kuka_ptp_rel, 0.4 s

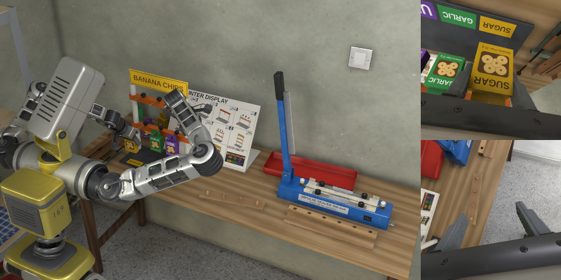R joints 138 60 -113 114 -90 109 106, 406 -352 351, 24 -44 -87, -88 -48 0, 79. L joints 107 22 -126 91 -110 49 -101, 585 109 128, 55 -1 -84, 3 100 0, 55. Torso joints 368. Base. Camera -868 -1001 1294, 75 38 -54, 45 -89 0

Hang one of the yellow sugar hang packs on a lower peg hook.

L: PTP_REL {A1 -2.98, A2 -3.17, A3 1.30, A4 -10.11, A5 4.98, A6 -1.30, A7 -8.05}
L: GRIP(52.7)
